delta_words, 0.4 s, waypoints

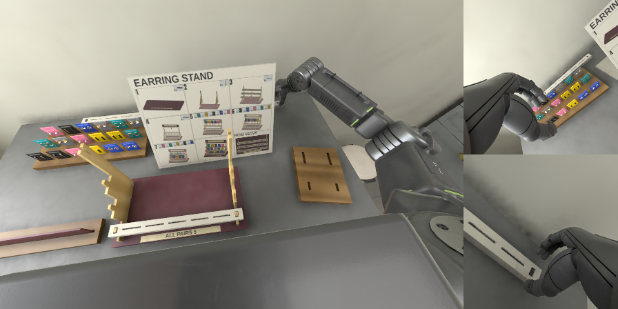R 192 483 552, 0 100 0, -18 0 98, 42, tips 13 13 104, 20 67 105, 6 67 105, -8 34 56, -18 32 50. L -439 202 178, 0 100 0, 14 0 -99, 36, tips 13 -15 104, 20 -63 105, 5 -64 105, -9 -34 55, -18 -33 50. Base. Camera 1298, 0 86 51, 100 0 0

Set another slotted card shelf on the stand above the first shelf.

R down 21 near 2 tipaway 0 close 4t500501500i500497500m500497500r499500500l500500499 L right 0 tipaway 0t500500500i500500500r500500500l500500500
